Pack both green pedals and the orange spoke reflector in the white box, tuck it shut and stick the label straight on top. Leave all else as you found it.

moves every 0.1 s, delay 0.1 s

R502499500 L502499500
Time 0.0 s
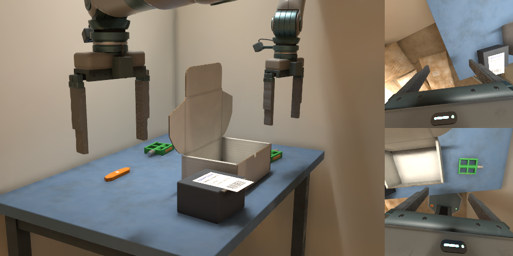C513 R567566562500600500569500572128e597436611 L464556457500600500570500572128e512480387

B502504504
B506514513
B511527526
R497500497 B515539538
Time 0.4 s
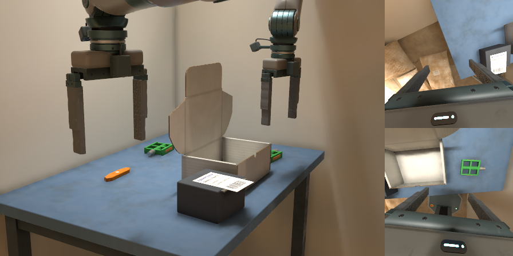C513 R562566559500600500568501574128e593436609 L463555452500600500568501574128e511480384

B518548546
B520553550
B520552551
B518547547
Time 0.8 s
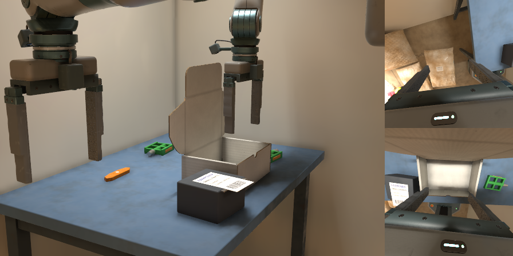C513 R532566536500600500557500582128e560436592 L448557417501600500557500582128e507480359

L506495502 B514539539
B510528527
B505514514
hold
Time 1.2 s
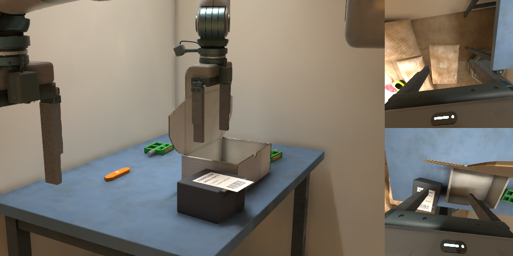C513 R514566517501600501549499587128e532436574 L442557389501600501549499587128e506479335

hold
hold
hold
hold
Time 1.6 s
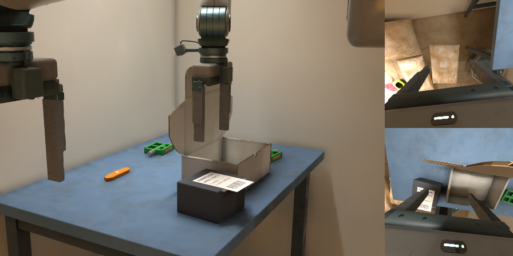C513 R514566518500600500548500588128e531436573 L443556391500600500548500587128e506480334

hold
hold
hold
hold
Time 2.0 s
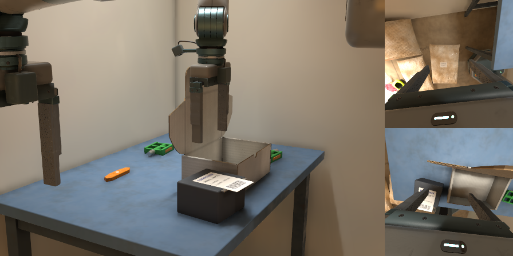C513 R513566517500600500548500588128e530436572 L442557389501600500548500588128e506480334

hold
hold
R490492491500504500471e499508502
R479483481501508501500e498516503
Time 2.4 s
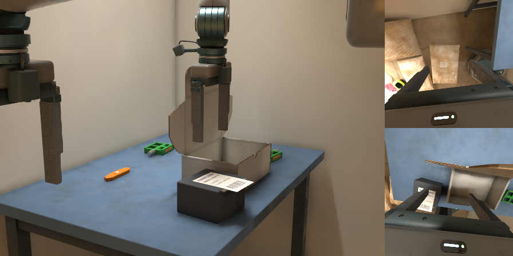C513 R514566517500600500548500587128e531436573 L442556390500600500548500588128e506480334

R465473471502513501500e494515494
R456467465502516501500e489506479
R447464464502518501500e486496466
R442465469502520501500e486493462
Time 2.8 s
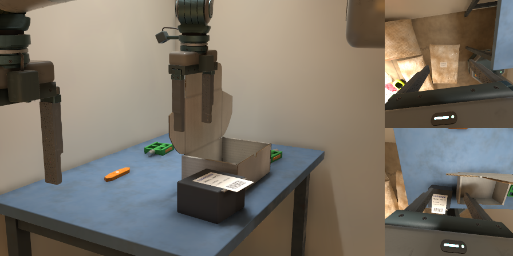C513 R500557508500600502562498579099e529440571 L442556390500600500548500588128e506480334

R437472484503521501500
R435479502503522502500
R443493528502522502500
R454505549502522502500e499518507 L502498502
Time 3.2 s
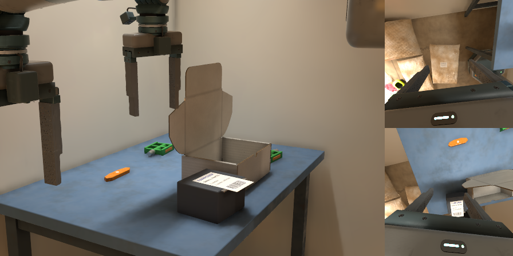C513 R478548503501600506580496560099e524439559 L442557389500600500548500588128e506480334

R470517565502522502500e503519519
R482522571503521502500e506516523
R493526573503521502500
R498526573503520502500
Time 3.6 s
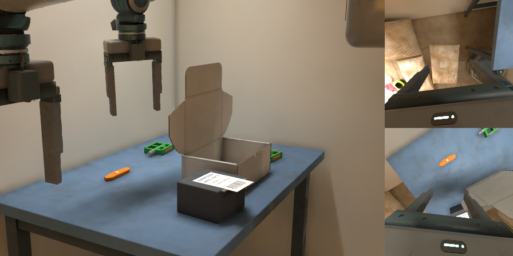C513 R467554525501600508593496537099e525444564 L442556390500600500548500588128e506480334

R502527573503520502500e515529538
R505528573503520502500
R507528573503520502500
R508528573503519501500e518532532 Le499504502
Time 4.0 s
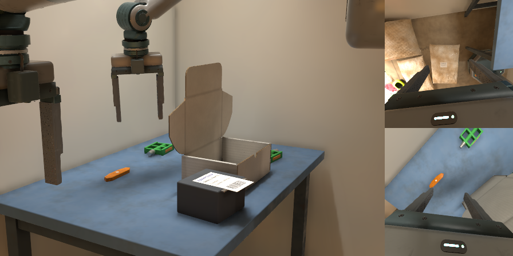C513 R467563550502599511599497512099e530453577 L442557390500600500548500588128e506480334

R509528572503519501500
R509528572503519501500
R508528572503519501500
R508528572503519501500
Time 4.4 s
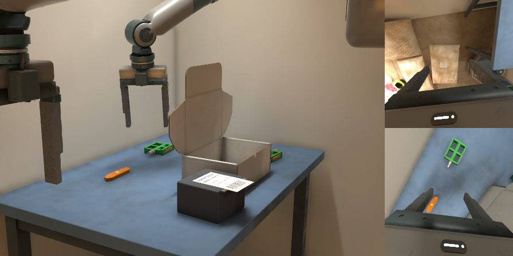C513 R470574576504599513599497488099e537463588 L442556390500600500548500588128e506480334

R509529572503519501500e510529508
R509527569503519502500
R507521556503515502500
R505514539502510501500
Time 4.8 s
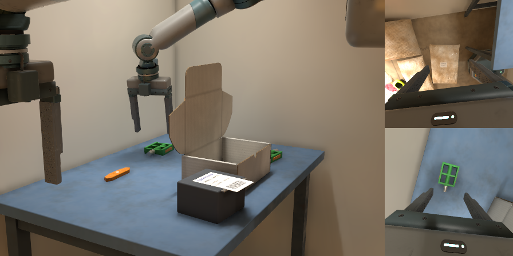C513 R473584601507599515594499465099e542473593 L442556390500600500548500588128e506480334

R503507519
R502502507501502501500
hold
hold
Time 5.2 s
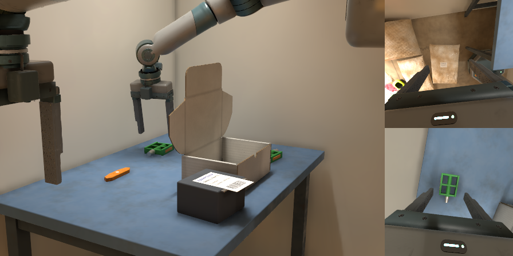C513 R474587608507599515591500459099e543478593 L442557390500600500548500588128e506480334

R502499501
hold
hold
R502499500
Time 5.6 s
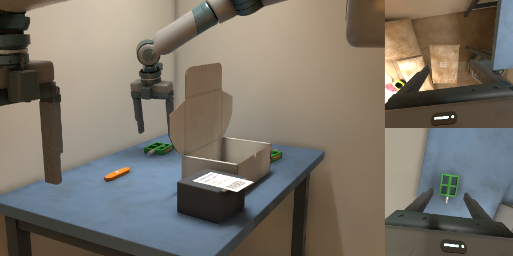C513 R474587608507598516591500459099e543477593 L442556390500600500548500588128e506480334

R503498500
hold
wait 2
R502512501
R502524502
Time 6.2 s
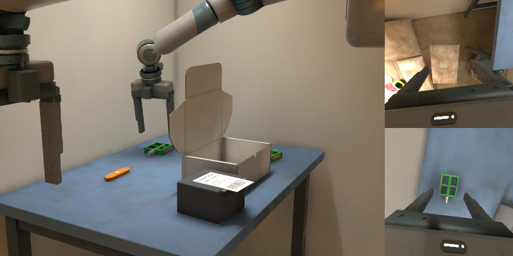C513 R474587608507598516591500459099e544477594 L442556390500600500548500588128e506480334

R502532502
R501529503
R502525503
R503520503
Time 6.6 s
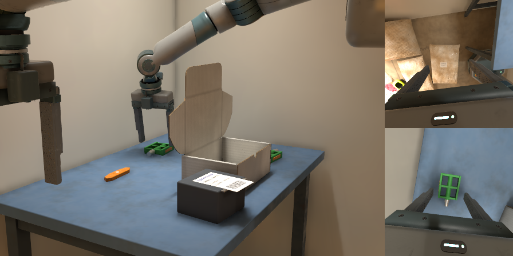C513 R474596609507599516591500459099e542486589 L442556390500600500548500588128e506480334

R503513502
hold
hold
R502499500500500500460
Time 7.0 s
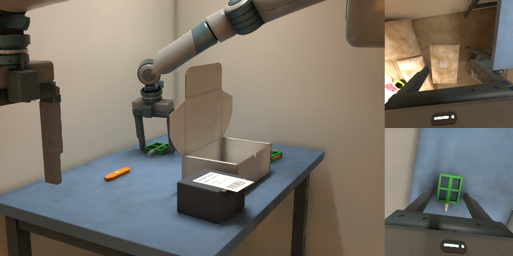C513 R474602610507599516591500459099e542491587 L442556390500600500548500588128e506480334

R502499500500500500460
R502499500500500500471
hold
R501495499500500500490
R500476496500500500490e498479507
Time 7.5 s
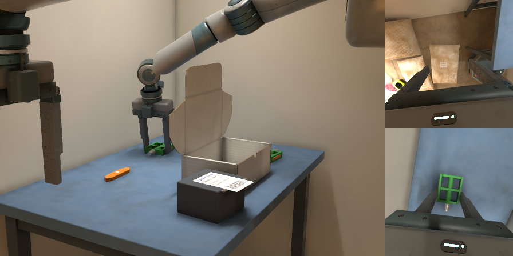C513 R474602610507598516591500459068e542491586 L442556390500600500548500588128e506480334

R499458494500500500490e499463515
R499459495
R502476497500500500500
R502492499
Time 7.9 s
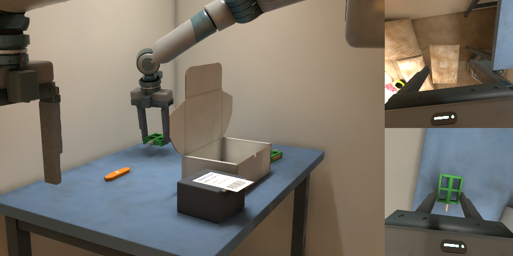C513 R473592608507598516591500460068e542481591 L442556390500600500548500588128e506480334

hold
hold
hold
hold
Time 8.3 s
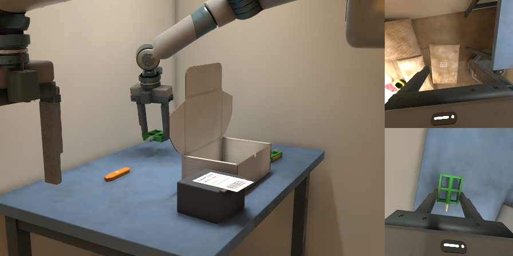C513 R473590608507598516591500459068e542480592 L442556390500600500548500588128e506480334

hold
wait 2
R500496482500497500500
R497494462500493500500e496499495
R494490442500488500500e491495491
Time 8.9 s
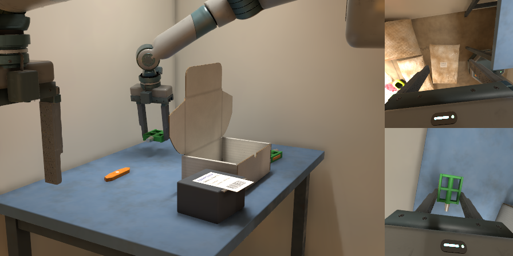C513 R473590607507598516592500460068e542480592 L442556390500600500548500588128e506480334

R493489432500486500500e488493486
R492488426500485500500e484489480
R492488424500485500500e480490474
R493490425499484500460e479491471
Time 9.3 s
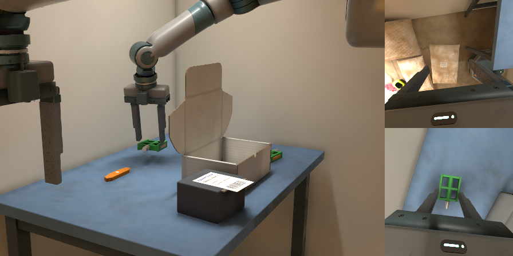C513 R470587584504598518597501475058e539476588 L442556390500600500548500588128e506480334

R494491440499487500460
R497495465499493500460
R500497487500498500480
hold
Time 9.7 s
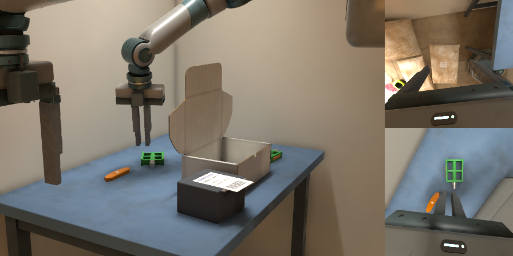C513 R467584562501598518600500491009e533473580 L442557390500600500548500588128e506480334

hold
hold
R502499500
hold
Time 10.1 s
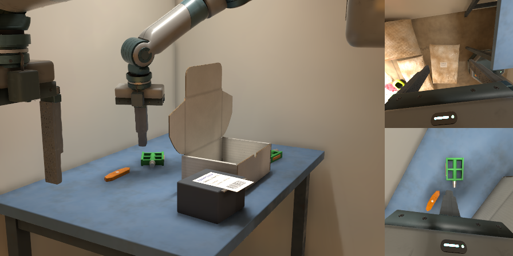C513 R467584562501598518600500491000e533472580 L442556390500600500548500588128e506480334

hold
R504501510500498500540
R508502520500495500540
R512505533500492500540
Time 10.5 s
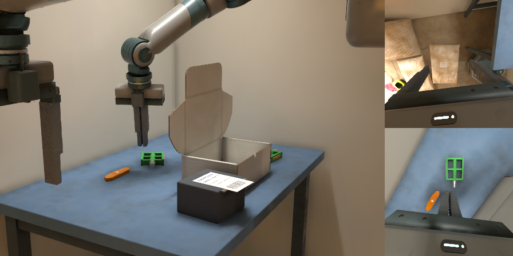C513 R467584562501598518600500491019e533473580 L442557390500600500548500588128e506480334

R514506539499491500540
R513505535499492500540
R510503525499494500500e509502513
R505501512
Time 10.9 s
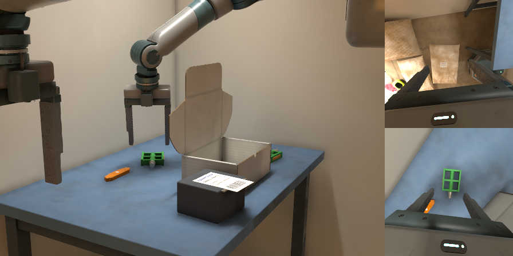C513 R471586574500598517600500501099e539473589 L442556390500600500548500588128e506480334

R503500505
hold
hold
hold
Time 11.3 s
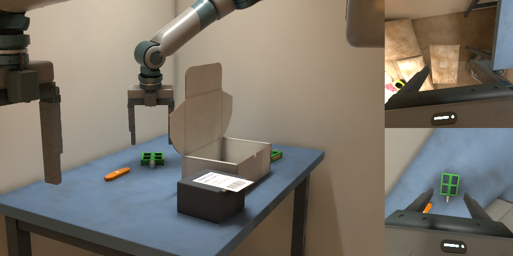C513 R472587577499599517600500504099e540473591 L442557390500600500548500588128e506480334

R501512503500499500500
R501524504
R501532504500498500500
R500529504
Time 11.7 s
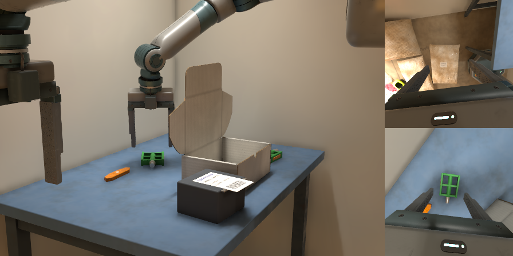C513 R473591578500599517600500504099e540476590 L442556390500600500548500588128e506480334

R501525504
R501521504e497517489
R501513502e497511491
hold
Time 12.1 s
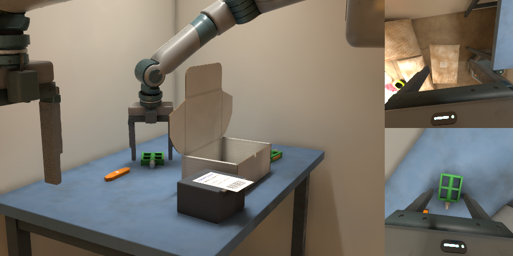C513 R472600579499599517600500506099e540484587 L442556390500600500548500588128e506480334

hold
R502499501500500501460
R502499501500500500460
R502499501500500500462
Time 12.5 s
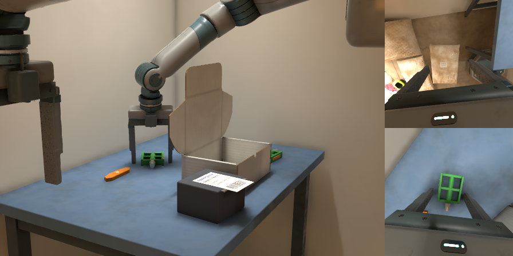C513 R472602579499599517600500506093e540485586 L442557390500600500548500588128e506480334

hold
R501495499500500500490
R501477496500500500490
R501458494500500500490
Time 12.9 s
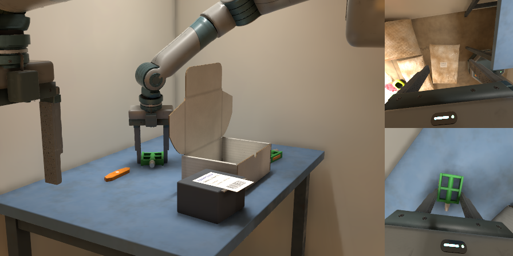C513 R472602579499599517600500506068e540485586 L442557390500600500548500588128e506480334

R502460494
R503477496500500500500
hold
hold
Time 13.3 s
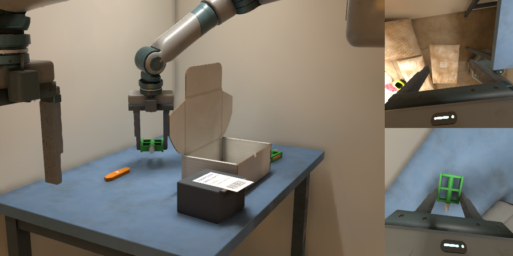C513 R473591578499598517600500506068e540476590 L442556390500600500548500588128e506480334

hold
hold
hold
hold
R498495483500497500500e490497488
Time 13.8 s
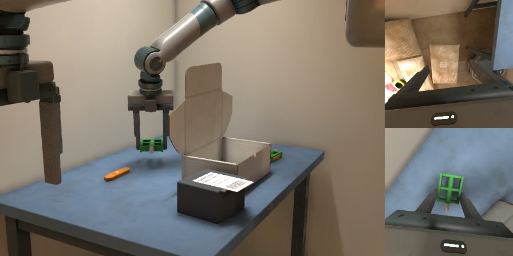C513 R472591578499599517600500506068e540476590 L442557390500600500548500588128e506480334

R493492463500494500500
R488488442500491500500
R486486432501490500500
R485485427500489500500e476495459
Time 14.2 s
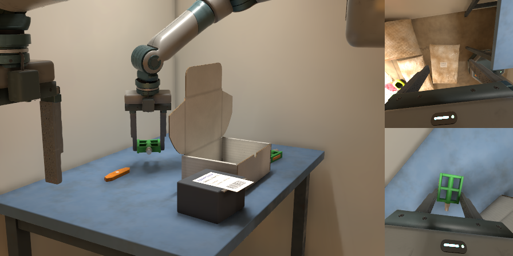C513 R470589567498599517599500512068e536475585 L442556390500600500548500588128e506480334

R487485426500488500500e475495455
R490485426500488501500e477495455
R496485425500487501500e481496458
R504485425500487500500e484495460
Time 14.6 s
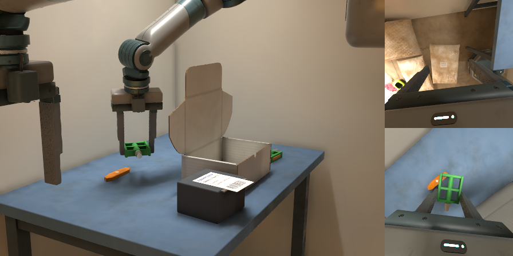C513 R464584541496598517597500525068e528472570 L442557390500600500548500588128e506480334

R514485426499486500500e486491464
R525485429499486500500e488489468
R535485434499486500500e491486474
R547487441500487500500
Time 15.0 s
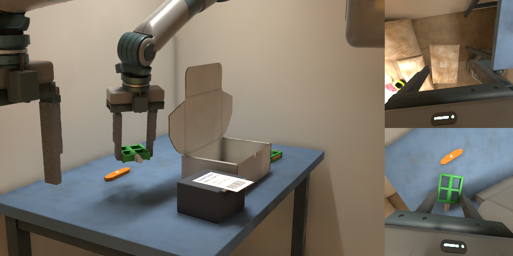C513 R467579515493598516591500541068e522469558 L442557390500600500548500588128e506480334

R555488449500487500500e497500490
R563489459500486500500
R568490471499485499500
R568491493500483499500
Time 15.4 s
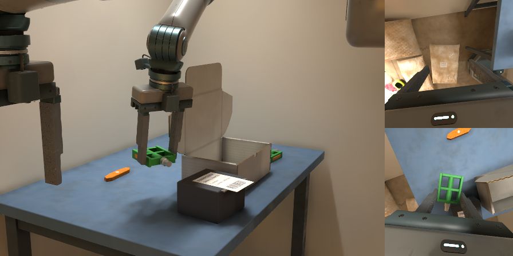C513 R485575495489598515583501556068e521466554 L442557390500600500548500588128e506480334

R566495517500482499500
R554499543500483499500e514488542
R541502561500485499500e521487555
R529503572500487499500e527487560
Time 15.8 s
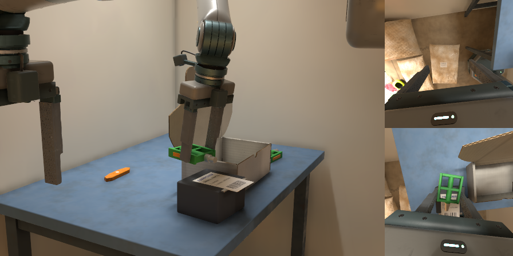C513 R507573497486598512569501572068e524464562 L442557390500600500548500588128e506480334

R523505575500488499500e533490563
R520507574500489499500e543505569
R518512568501489500500e550520570
R514527551501492500500e546542554
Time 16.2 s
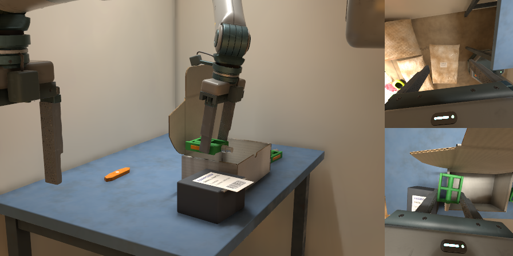C513 R516575522485599509557501582068e535460585 L442556390500600500548500588128e506480334

R509541531e534554531
R505550513
R502550504
R501542501e508540496
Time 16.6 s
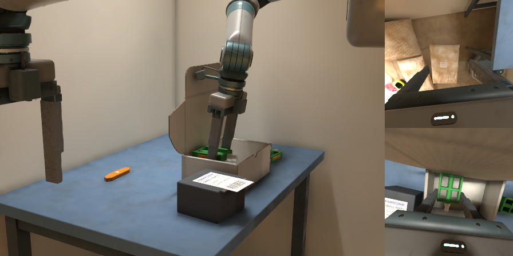C513 R520588536485599508551500586068e549476600 L443556390500600500548500588128e506480334

R501532500e511536498
R501518501e510525500
Re506513500
hold
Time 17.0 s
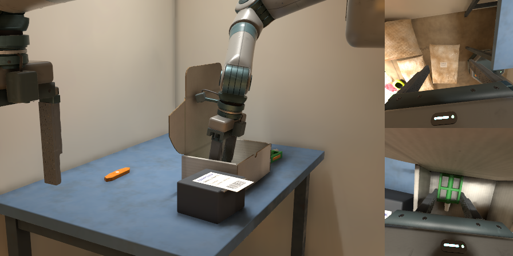C513 R519601536485599509551500586068e552489599 L442556390500600500548500588128e506480334

hold
R501499499
hold
hold
